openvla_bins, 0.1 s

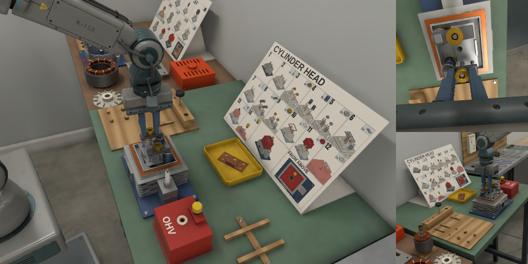R -124 -7 776, -5 75 66, -94 19 -29, 21. Base. Camera 1454, 5 -75 -66

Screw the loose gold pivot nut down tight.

128 128 128 127 145 143 20 128 128 128
